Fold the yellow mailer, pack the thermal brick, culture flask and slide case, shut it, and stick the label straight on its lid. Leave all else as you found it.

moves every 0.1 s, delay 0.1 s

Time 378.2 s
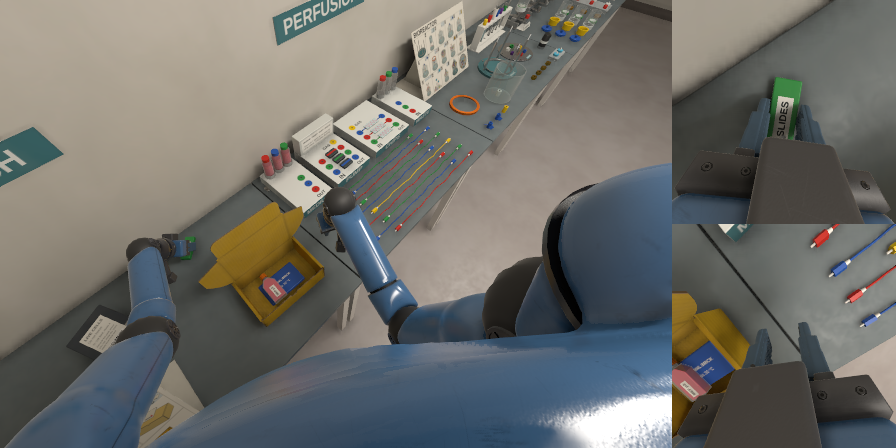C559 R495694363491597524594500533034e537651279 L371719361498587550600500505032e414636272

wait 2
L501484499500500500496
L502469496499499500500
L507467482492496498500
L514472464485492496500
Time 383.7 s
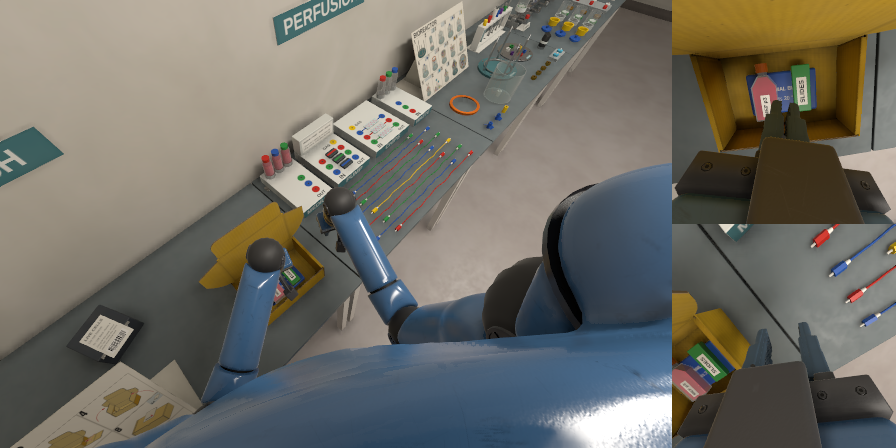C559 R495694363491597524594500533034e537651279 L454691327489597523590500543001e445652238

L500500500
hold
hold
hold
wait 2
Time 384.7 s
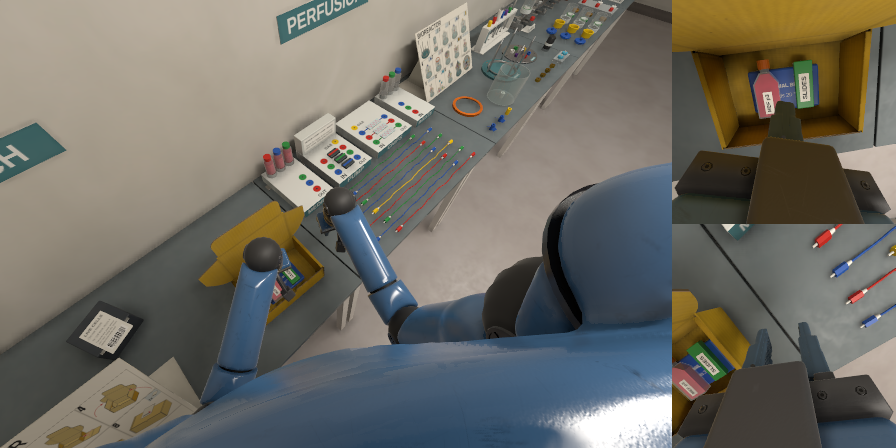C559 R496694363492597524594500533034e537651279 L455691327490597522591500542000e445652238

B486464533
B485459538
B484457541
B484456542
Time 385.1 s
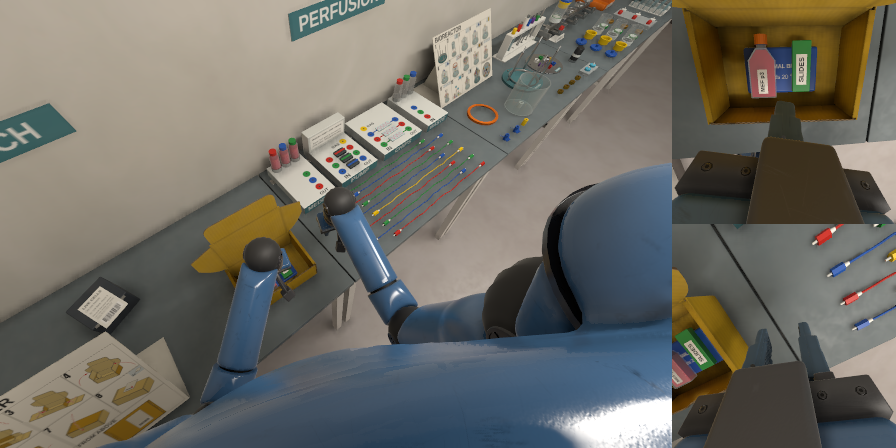C559 R495693364491597524594500533034e534651279 L454691327490597522591500542000e442652239

B484457541
B485459539
B487464534
B489470528
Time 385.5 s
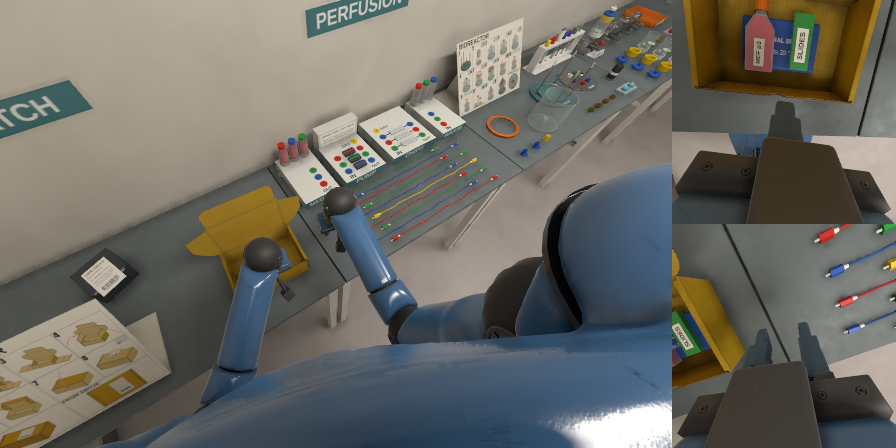C559 R495694363491597524594500533034e535651279 L454691327490597522591500542000e442652239

B491477522
B494486515
B498494507
hold
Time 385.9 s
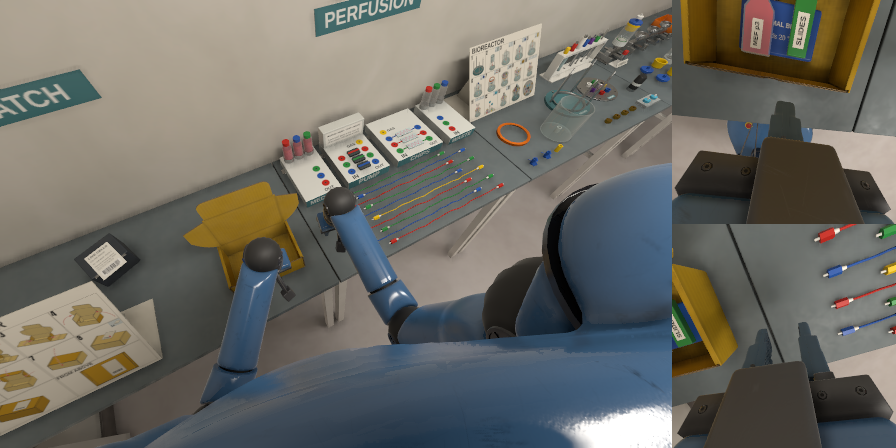C559 R494694363491597524594500533034e535651279 L453691327489597522591500542000e443652238

hold
hold
hold
hold
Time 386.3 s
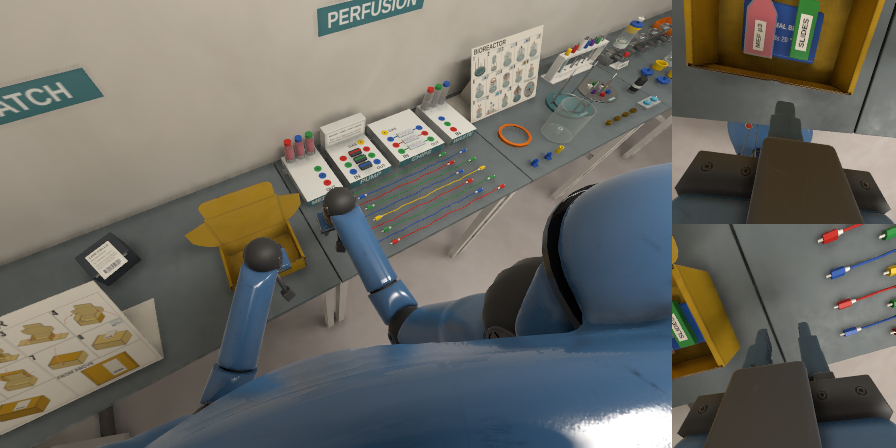C559 R495694363492597524594500533034e537651279 L454691327490597522591500542000e445652238

R493492502489508505503 L490504499
R483483504477516510500 L478509500
R476476507469520512500 L468514501
R474474508466522513500 L465515501
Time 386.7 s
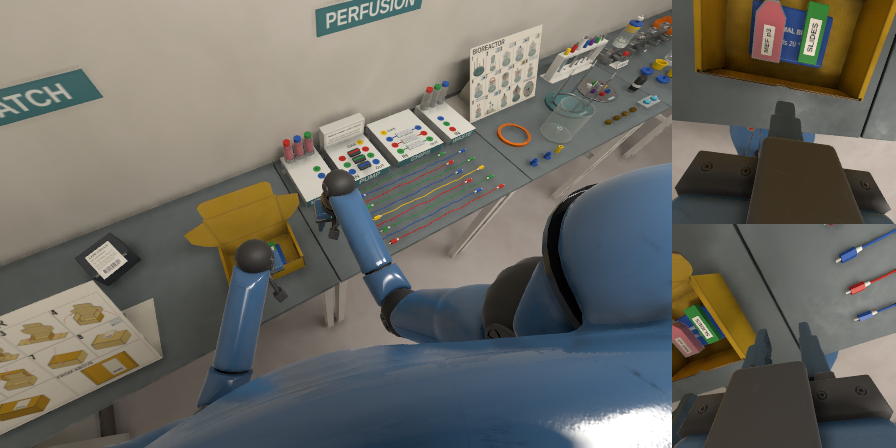C559 R490689365484599504598515516037e533648288 L447693327490597522591500542000e443652237

R473471509465523514500 L472512500
R474469508465523515500 L481507499
R475468508465523515500 L491503499
R474467510465523515500
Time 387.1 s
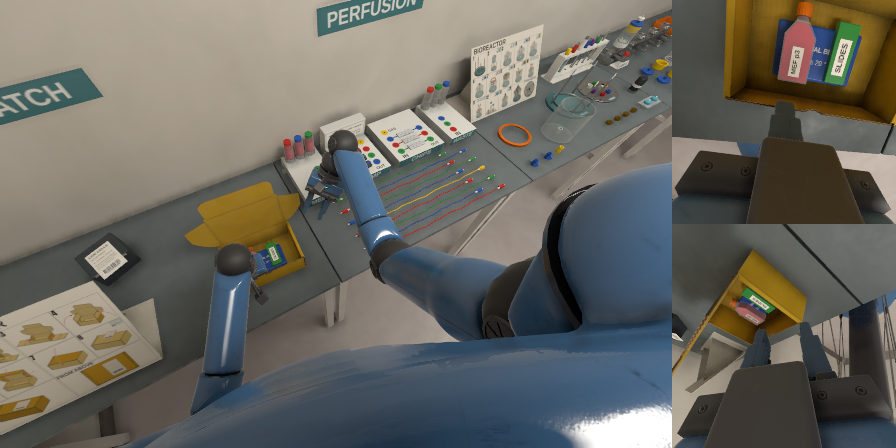C559 R479676368458583464590532469037e528638311 L437698327490597522591500542000e443652235

R473467512466523515500
R472467513466524514500
R473468514466523514500
R475469515468522514500
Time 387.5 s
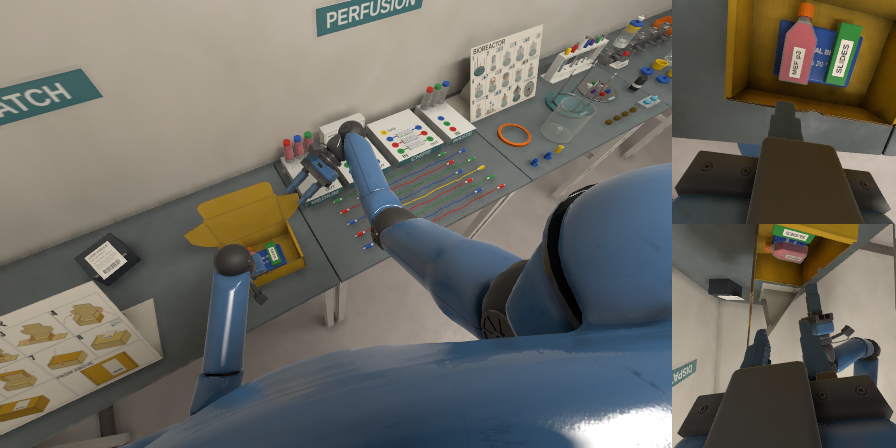C559 R467662374427547450564521426037e529627325 L437698327490597522591500542000e442652235

R480474513474518511500
R487482509482513508500
R493491504491507505500
hold
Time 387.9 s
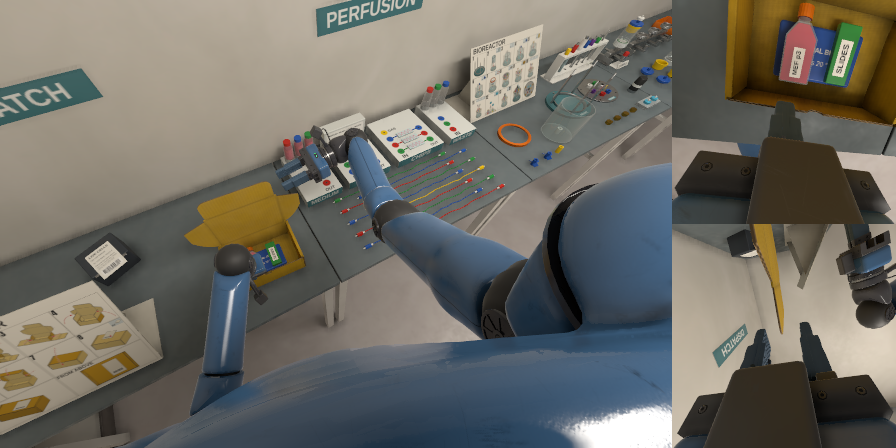C559 R459652379411518457543500410037e529625328 L437698327490597522591500542000e442652235

hold
R500500500500500500500
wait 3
R500500499 L499500499
R499499499
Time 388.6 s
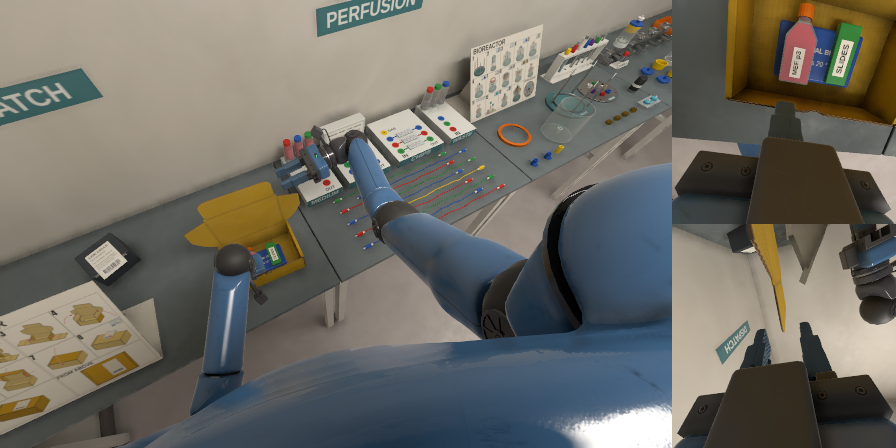C559 R459652379411517458542499409037e529625327 L437698327490597522591500542000e442652235

R499499499
L500499500
hold
hold
R491502496 L500505500
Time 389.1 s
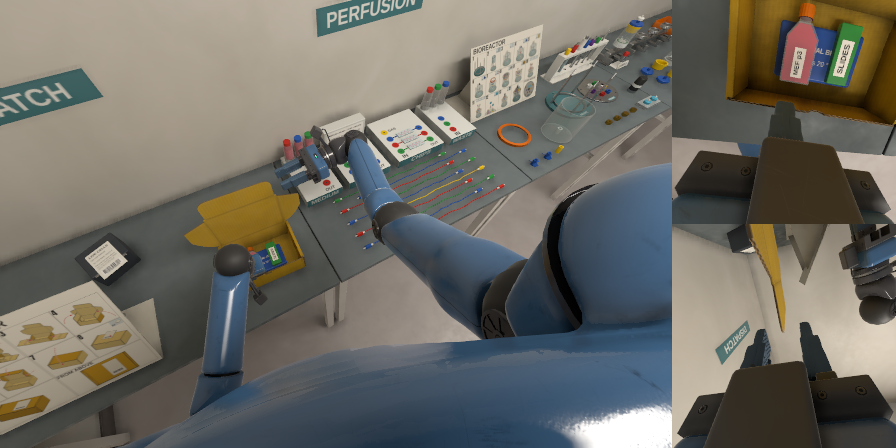C559 R459652379411517458542499409037e529626327 L436698327490597522591500542000e442652235

R482504493 L500510500
R480504491500499499500 L500512500
R483503493500500499463 L500511501500499500500
R490502496500500500500 L500506501
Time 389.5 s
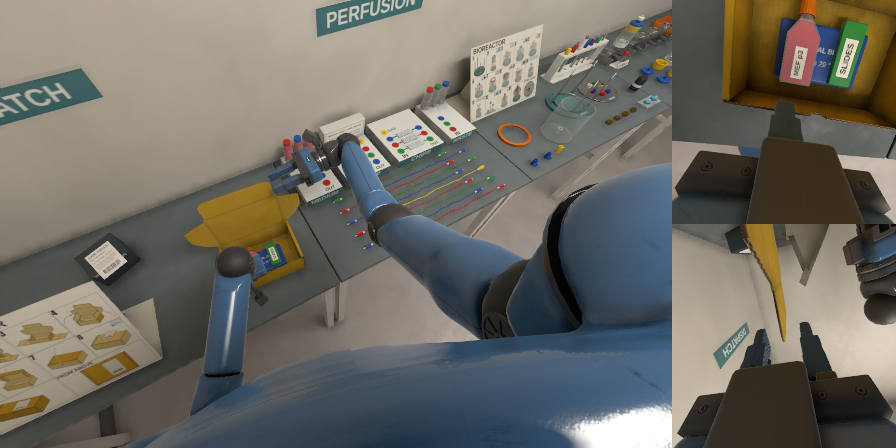C559 R453653376411517457543499410037e526626326 L436702327490597522591500542000e442652234

R496501499
L500504499
hold
hold
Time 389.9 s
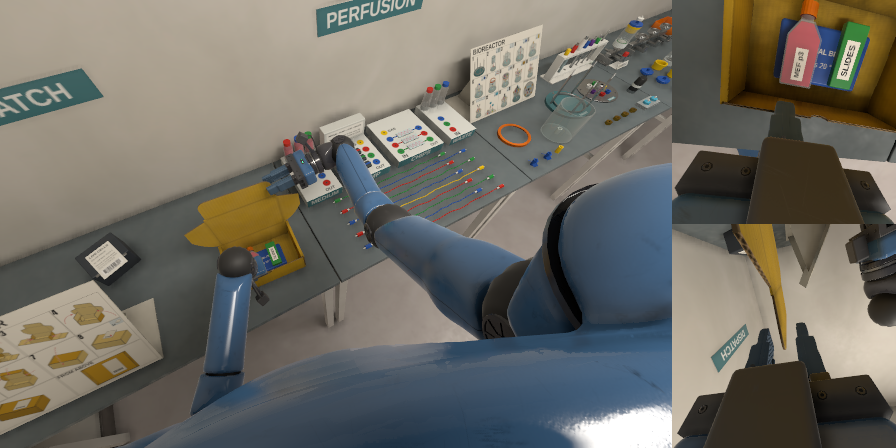C559 R450654375411517457543499410022e525626326 L436702328489597522590500543000e442652235

R500500500
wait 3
R499500500
hold
R499500499502500501500
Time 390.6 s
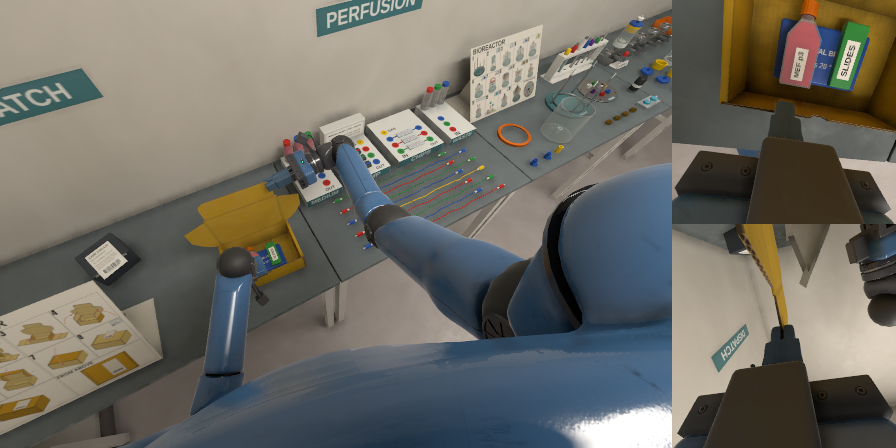C559 R450654375411517458543499410002e525626326 L436702328489597523590500543000e442652235

R501501494509500504500
R504501489518500509500
R506503486527500513500
R506506486533500516500
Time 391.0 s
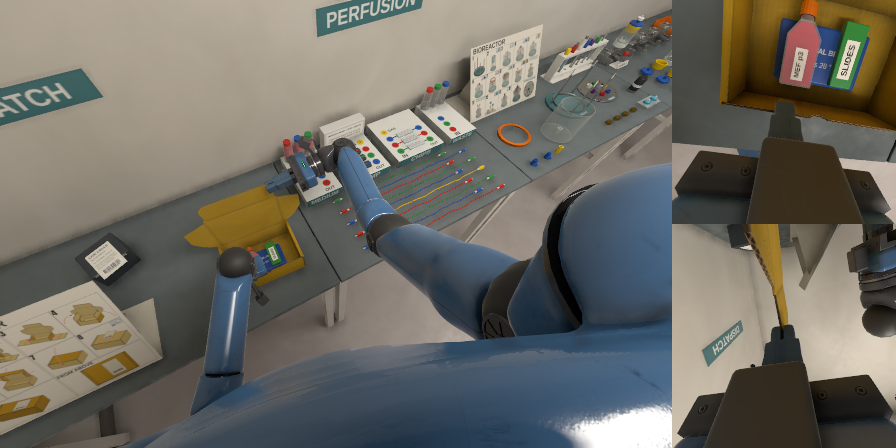C559 R451654373410518460542514411002e527631321 L436702328489597523590500543000e442652235

R506509486539500519500
R506513487544499521500
R505517489546499522500
R504519491546499522500
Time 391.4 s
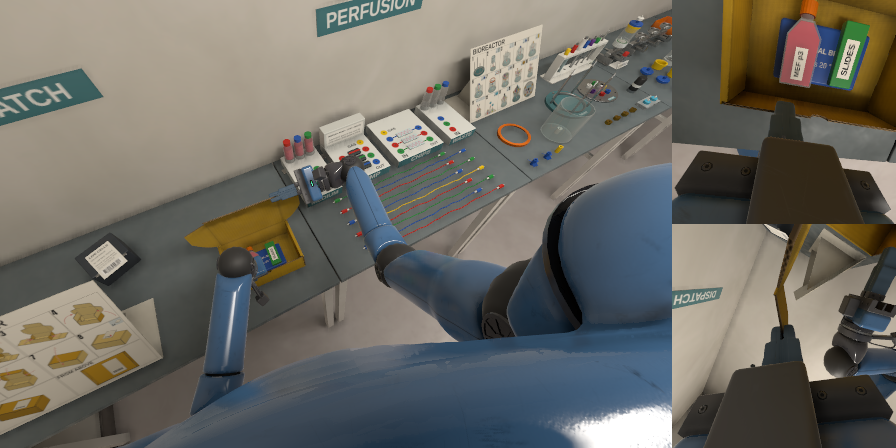C559 R454657367406513469531570436002e531640309 L436702328489597523590500543000e442652235

R502520494545500521500
R501520498543500520500
R499518501540500518500
R498516503535500516500
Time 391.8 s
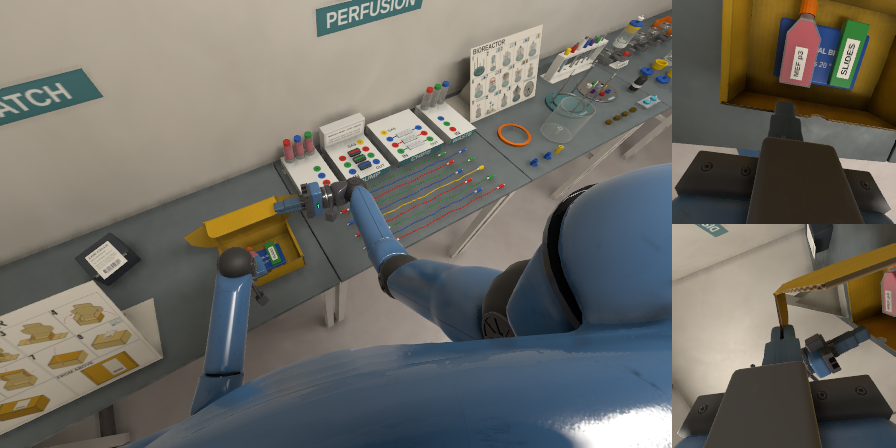C559 R455665363404500473501600496002e532642306 L436702328489597523590500543000e442652235

R498514504531500514500
R498512505528500513500
R498508504520500508500
R499502502508501503517
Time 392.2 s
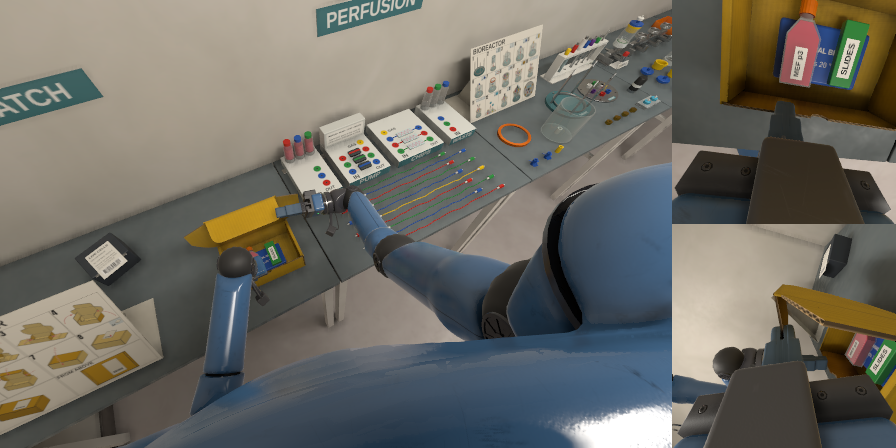C559 R454672364405491471479589541002e529635316 L436702328489597523590500543000e442652235

R501496498493500496500
R502491496480500490500
R503489494475500487500
R502488496470500485500
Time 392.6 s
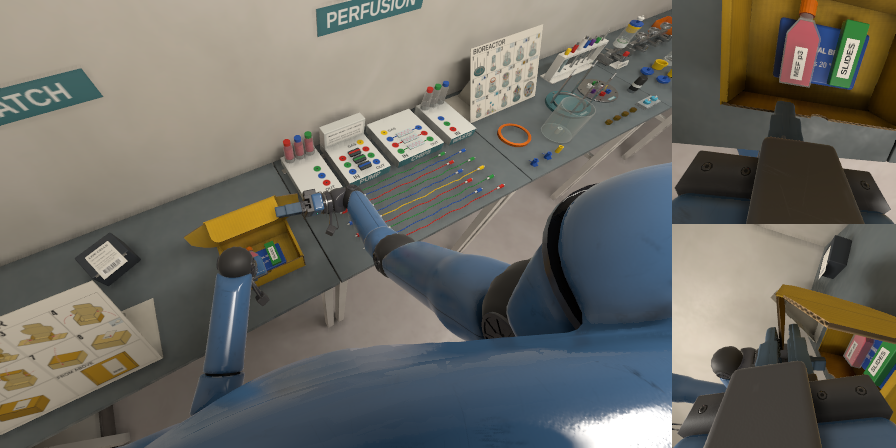C559 R455670364404493472484592534019e530637312 L436702328489597522590500543000e442652235

R501485499464501483500
R500486500466501484500
R500492500481500491500
R500498500494500497500
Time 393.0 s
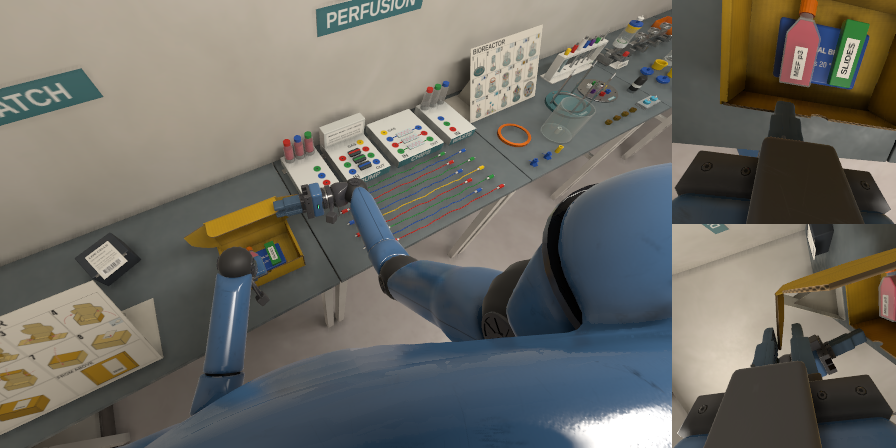C559 R455664363404503473507599487019e533642304 L436702328489597523590500543000e442652235

R500500500499500500500
hold
R504499502499500500500 L499499500499501500538
R517496507495500498500 L496484501501504500500
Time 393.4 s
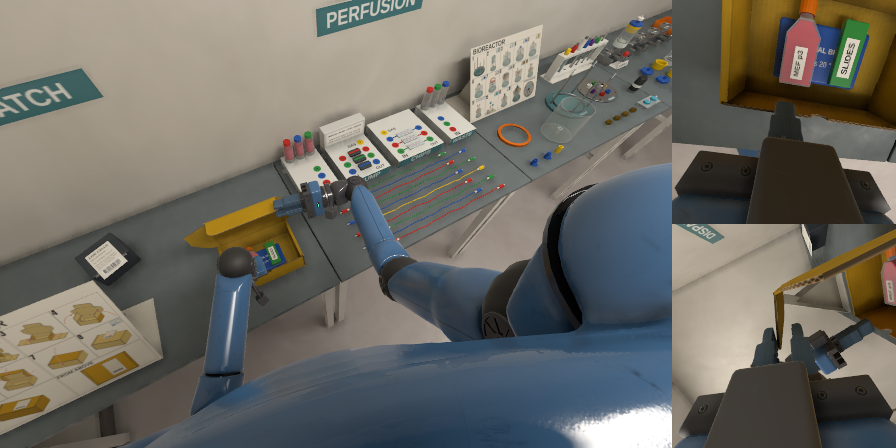C559 R455663363404504473509598481019e533643304 L436702328489597523590500543000e442652235

R526493510496498496518 L489468504504510499500
R523488511510492498500 L476463509509523498500
R516484511525486500500 L464465514513535497500
R509484512533482501500 L459467515512540498500
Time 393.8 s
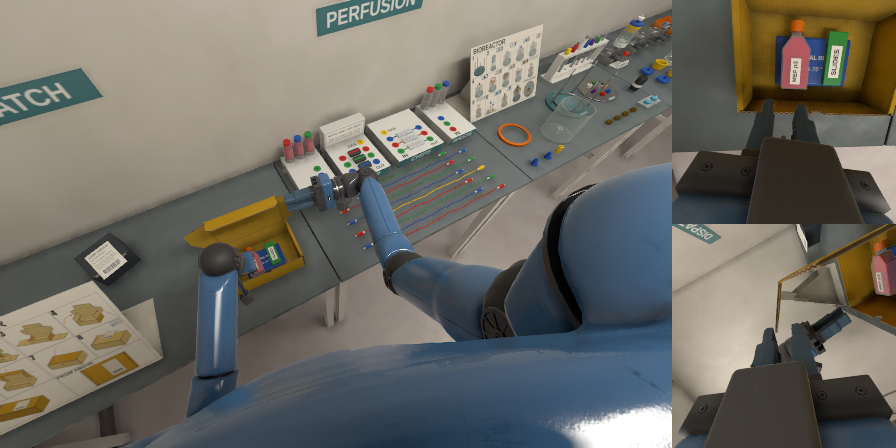C559 R464660366405508469513598484021e535641308 L431691329496595530597496526032e442652234

R505486513537481502500 L458467515511541499500
R505491514540479503500 L457468515509543499500
R506497515541478503500 L456468516509546500500
R507505515541479503500 L456473518509545498500
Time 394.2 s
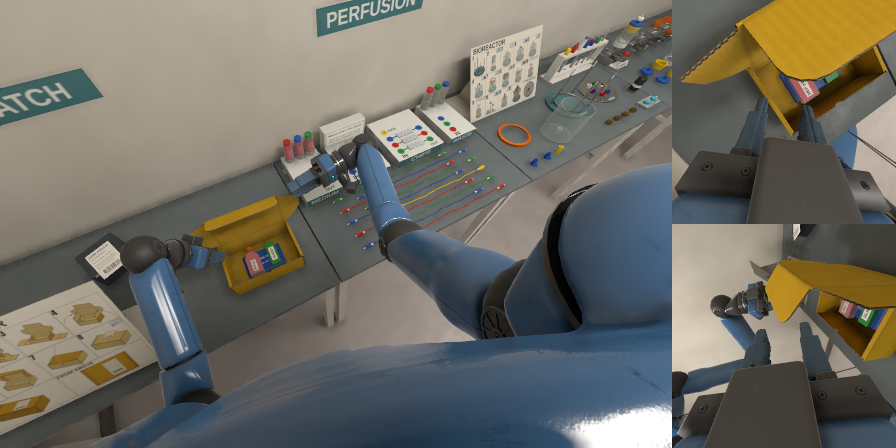C559 R468655372416528452507591541037e533631322 L413677336522589540593493464038e434650245

R506513514540480503500 L457481519509542496500
R505520515540480503500 L462491516510534493500
R505524517542479503500 L469502511511524489500
R506526516540480503500 L480506506508514490500
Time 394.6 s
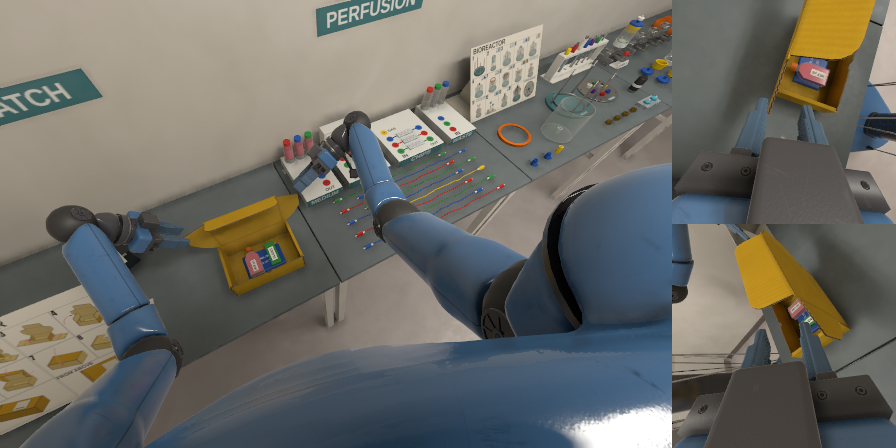C559 R470660379430554454483551585037e530625328 L394668344551581530554498416038e413639265

R505524515537481503500 L492503502504505496500
R504517510527486502500
R503507504
hold
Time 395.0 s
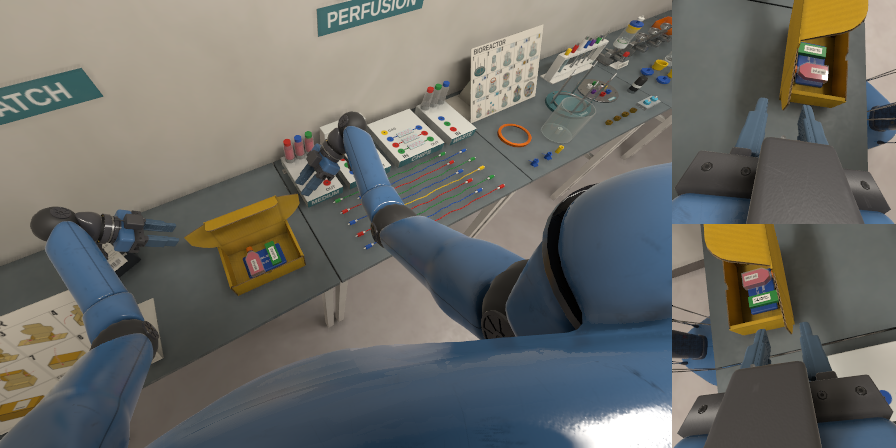C559 R472670385438573469457502590037e529627325 L389670346562573529543500410038e406634269

hold
L500501500
hold
R499501499501500500500 L502502500
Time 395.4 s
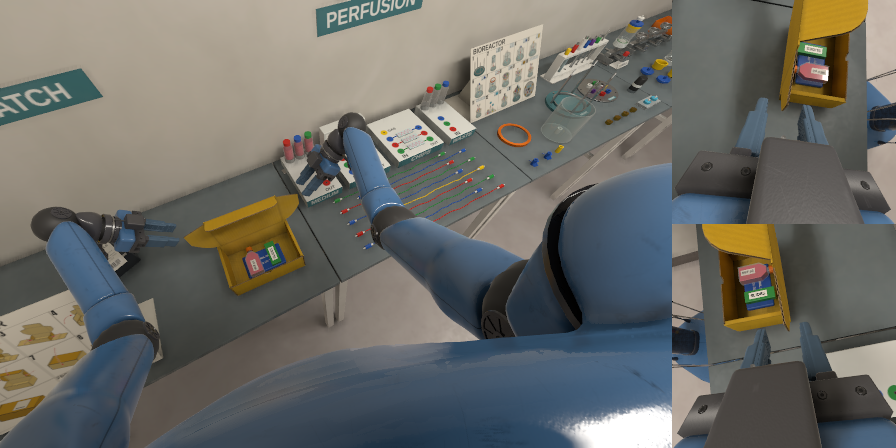C559 R472670385439573470457500590037e529627325 L389670346561573529543500410038e406634269

R493507497 L507508502
R487513496 L511514504
R485515496500499500500 L512516505500499500500
R486513496500499500463 L510514505500499500462
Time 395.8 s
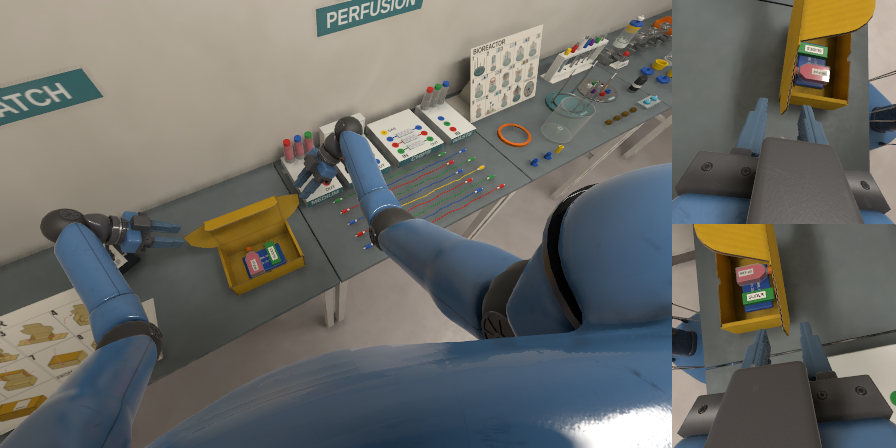C559 R469673385439573471457500590037e527627325 L391673347561573529543500410038e407635269

R492507497 L506508503
R498502499 L503502501
hold
hold
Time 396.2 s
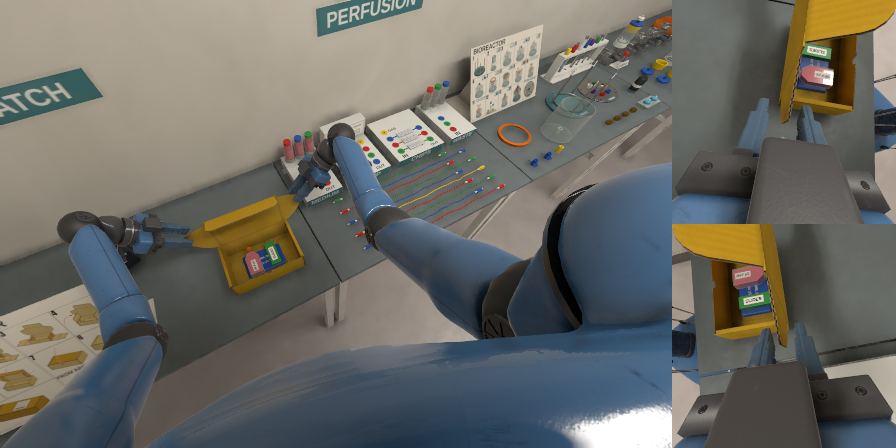C559 R466677383439573470456500590019e526627325 L394677348561573530544500410028e410636269

hold
hold
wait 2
R499500500 L500500500
hold
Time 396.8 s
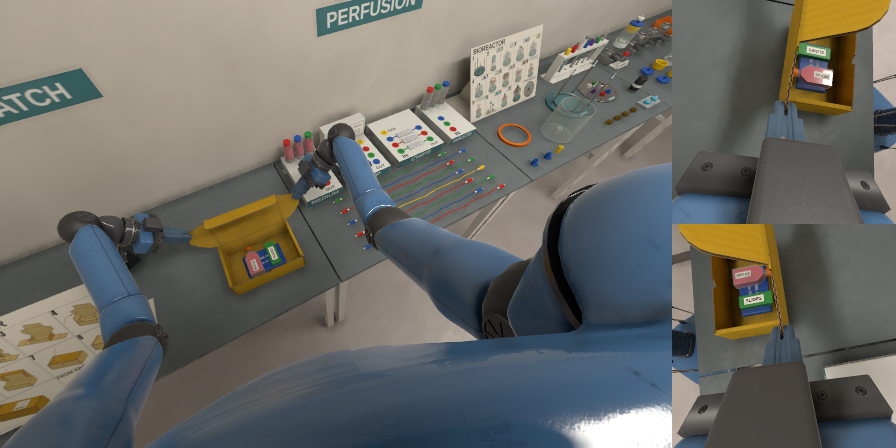C559 R466677383439573470456500590002e525627325 L394677348561573530544500410002e409636269

R499501499 L501501500
R499501498500501500500 L501501500500499500500
R500501496501505500500 L503501498501495500500
R501502493501511501500 L505502495502489501500
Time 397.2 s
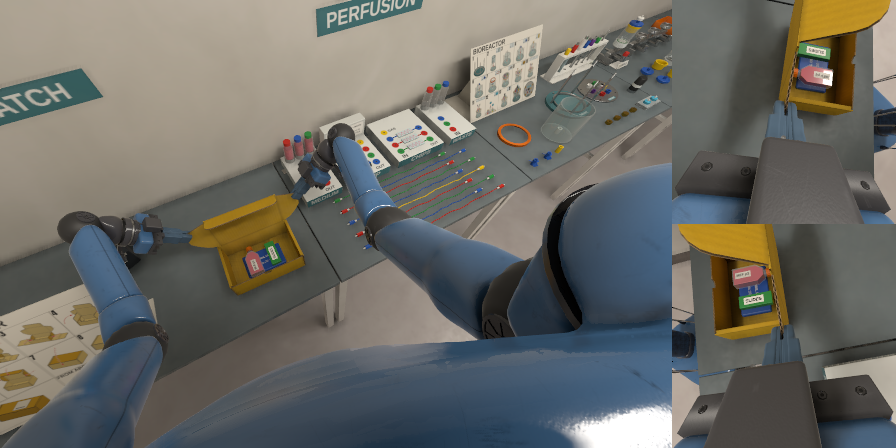C559 R466677383439573471457499590002e525627324 L394677348561573530544500410002e409636269

R502502488502520501500 L508502491503480501500
R503503484503526502500 L511503487504474501500
R502504479503532504500 L514504486505468501500
R500505476503538505500 L518505485506462500500
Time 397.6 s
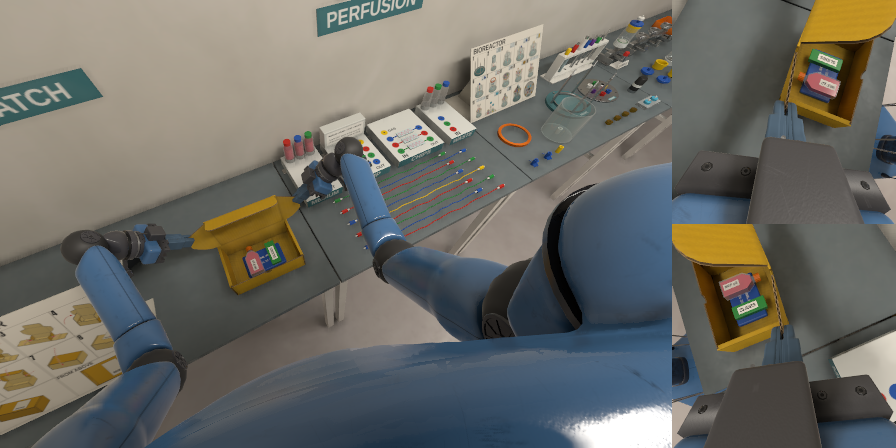C559 R467677379432573491482495598002e531640308 L397677344549573548567504426002e420645256

R497506476503540506500 L520506487506460499500
R495507477502540506500 L521506490506459498500
R493506480501536506500 L520506493506463498500
R492506485501530506500 L517506496506470498500
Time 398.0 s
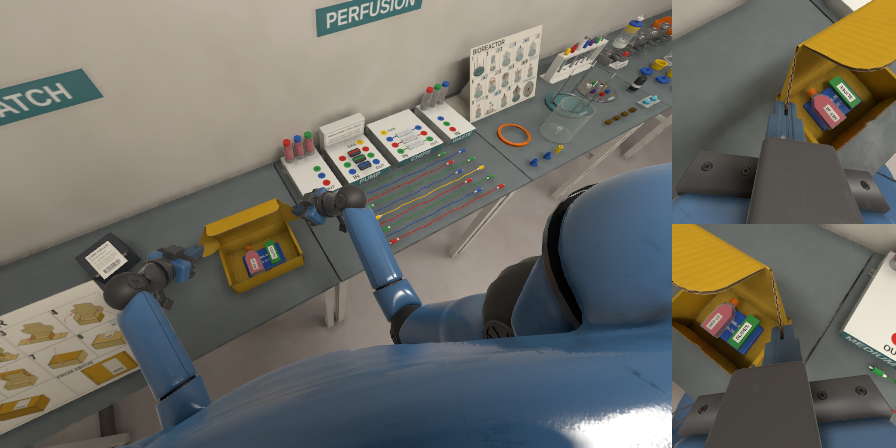C559 R467678370434566537542491591002e538651277 L404679339512566574597508478002e441652231

R492506488501527506500 L514505499505473497500
R492505489501525505500 L513505500504475497500
R491505491501524505500 L512505501504477497500
R491505492500523506500 L512505502504478497500
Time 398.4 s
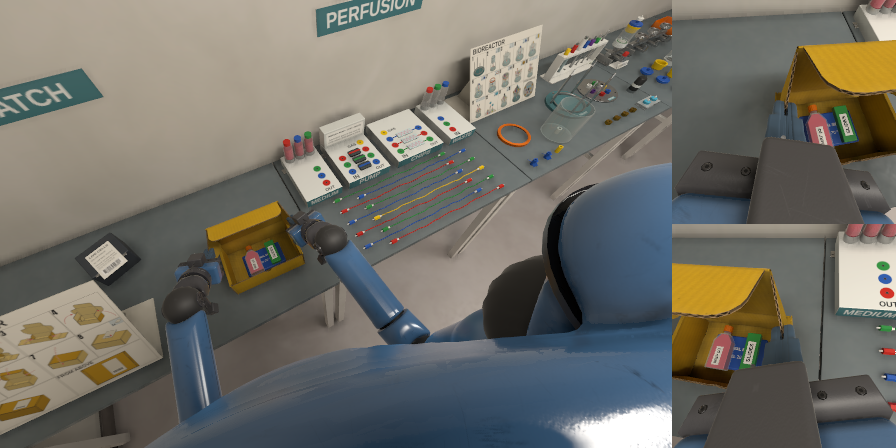C559 R464680364451559564577495564002e544652265 L411680337480559578597505522002e446651216

R491504493500521506500 L511504503504479497500
R492504495500519505500 L510504503504481497500
R496507494504513506500 L508507500508487500500
R502512492512505507500 L506512494513494504500
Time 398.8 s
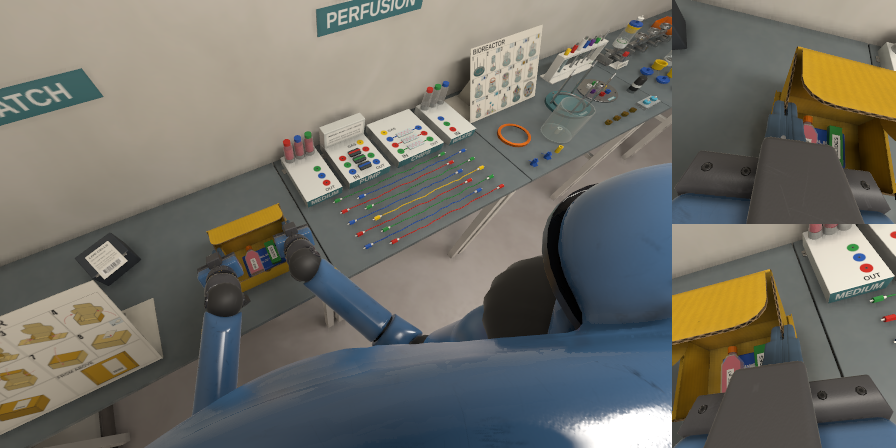C559 R461681360469554578593502536002e542652266 L416681338457555572585498552002e443651216

R506514490516501508500 L505514489516499507500
R506515490516499507500 L504514488515501508500
R506514491515499507500 L504514490514501508500
R506515493515499506500 L502515492514502508500
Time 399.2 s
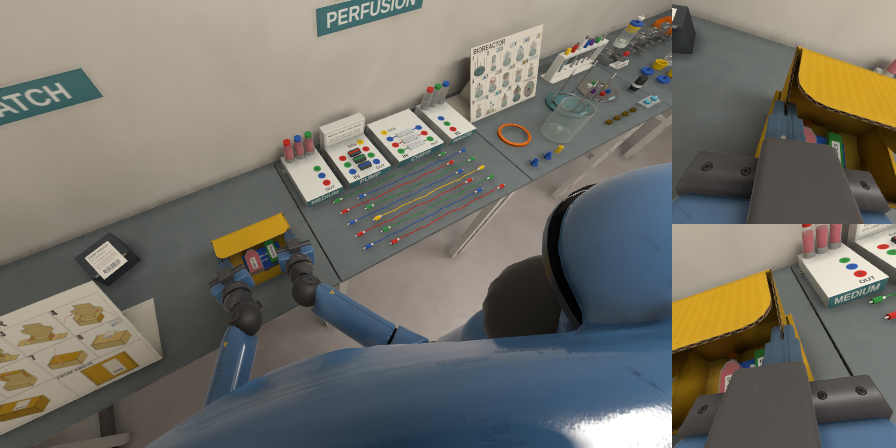C559 R462686356467533588594505533002e548652262 L418686334450533580584494554002e441650209

R505516495515498506500 L501516493514502509500
R504514496514498505500 L502514494512502508500
R502508497508499503500 L502508497507501504500
hold
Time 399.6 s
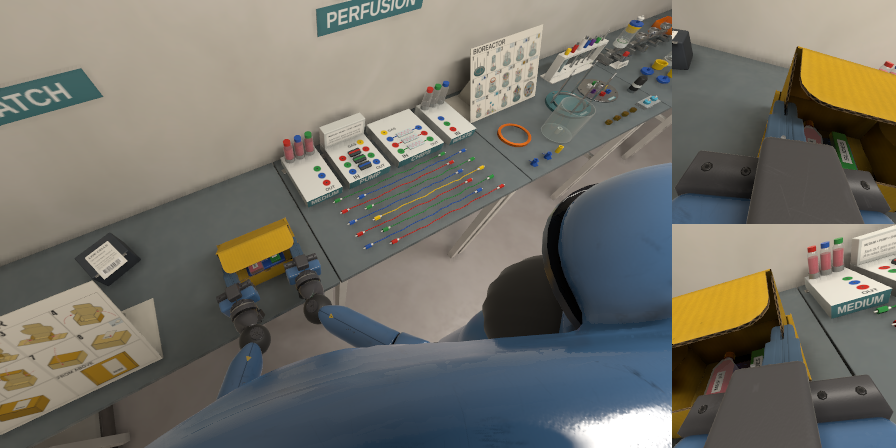C559 R464693353462509592592505538002e548652262 L419693331451509586586495550002e440650210

hold
hold
R500500500500500500514
R500500499
hold
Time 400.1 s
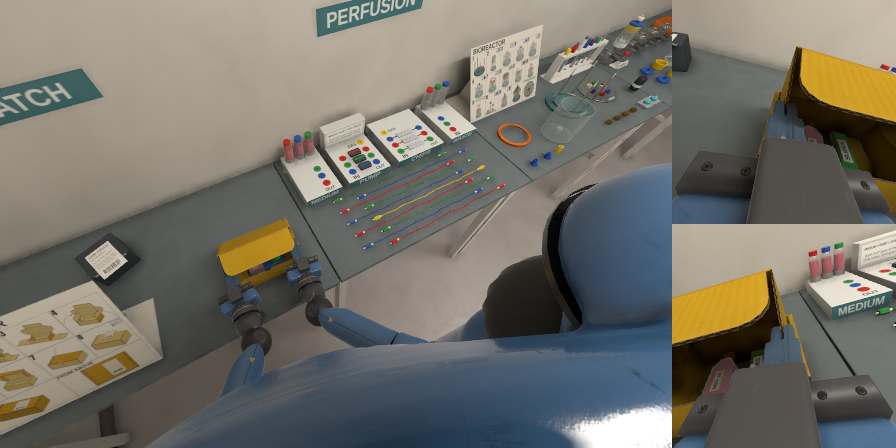C559 R464693353461507592592506538002e547652263 L419693331451507587587494550002e440650210

hold
hold
R500499500
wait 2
R502499497
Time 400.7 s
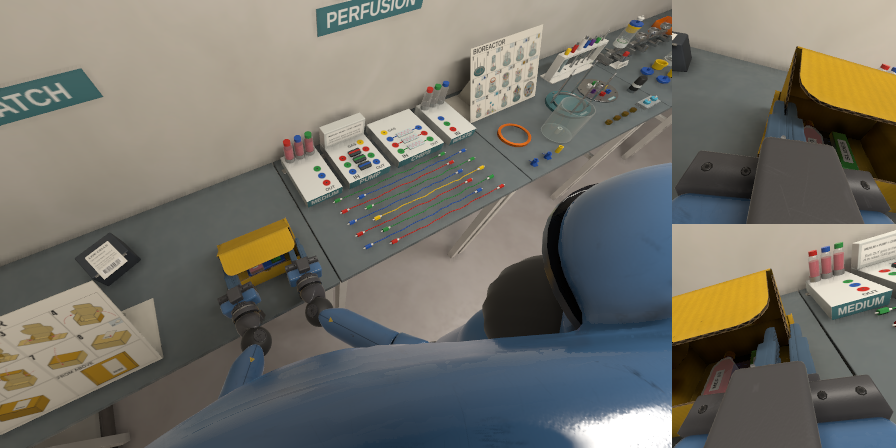C559 R464693353462507592592506538016e548652262 L419693331451508587587494550002e440650210

R508498488501498499500
R513497482500498497500
R515498489493499494500
R513498499487500492500
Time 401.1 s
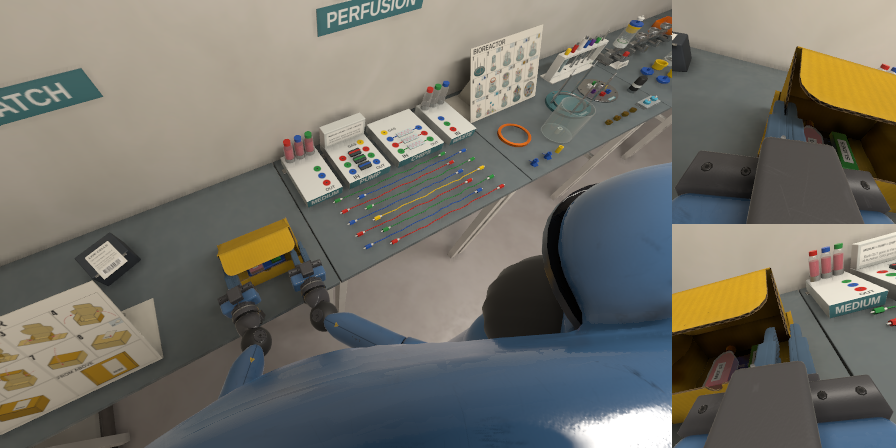C559 R467692349460508591592504540016e553652260 L419693331451508587587494550002e440650210

R511498503485500491500
R511498503485501490500
R511498502484501490500
R510498503484499490500
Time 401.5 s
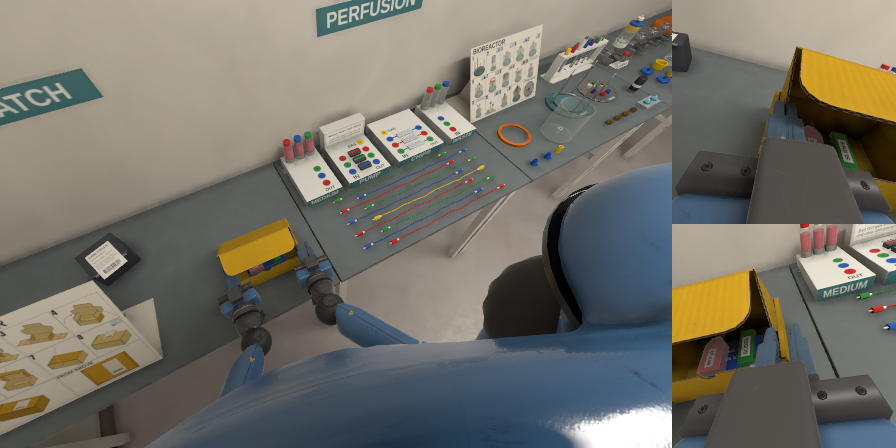C559 R473691349463532588592500539016e558650255 L419693331451508587587494550002e440650210

R508496507484496490500
R506495509484494489500
R504495509484493489500
R503495510484492489500
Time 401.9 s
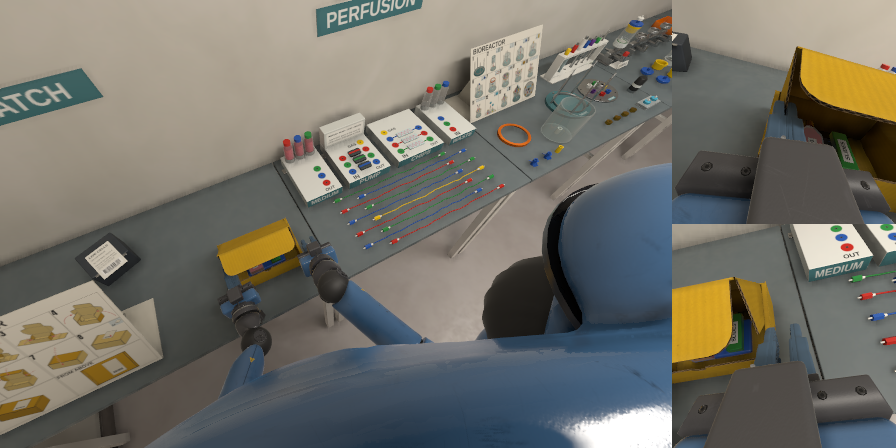C559 R477690352466557575590496543016e556651254 L419693331451508587587494550002e440650210

R497492516483486488500
R489488524482478487500
R483486528481473488500
R479487527480470487500
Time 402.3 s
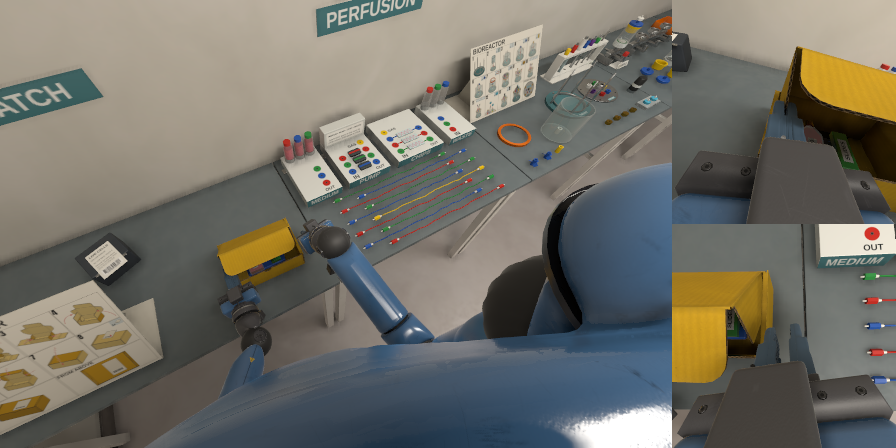C559 R475686359465579550577494563016e543652266 L419693331451508587587494550002e440650211

R476488524479468486500
R466492516483470491500
R452499506489475498500
R445506497492478502500
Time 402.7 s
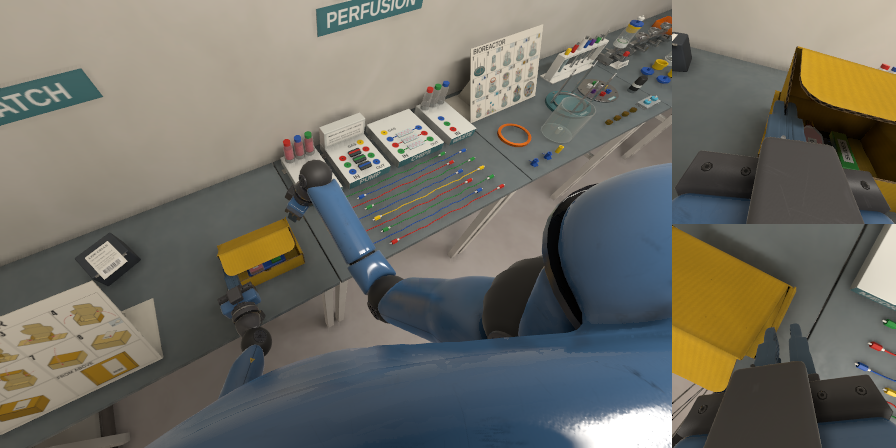C559 R464681369466594509541506591016e524644297 L419693330451508587587494550002e440650210

R444510492493480503500
R450511490495483503500
R460512490496486502500 L500500500500500500514
R477513489497491502500
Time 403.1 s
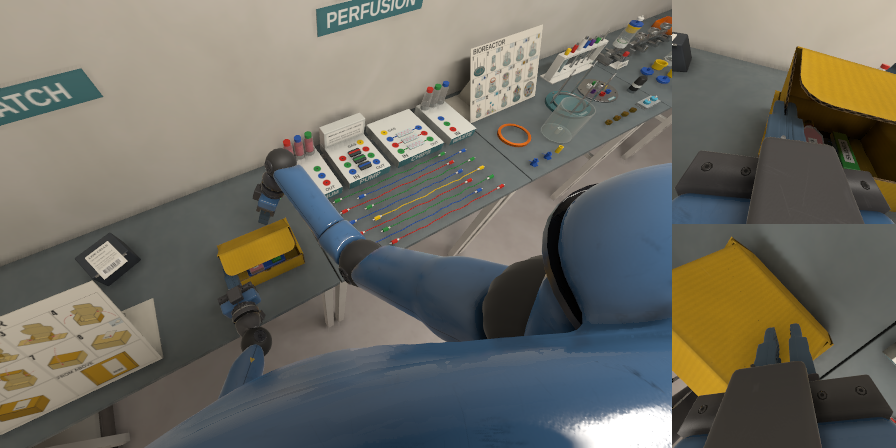C559 R441685367464592488511518598016e510632310 L420693331451508587587494550002e440650210

R494513488499497501500 L500500499
R502510490
L501499499
R502504497 L504498492500501500500
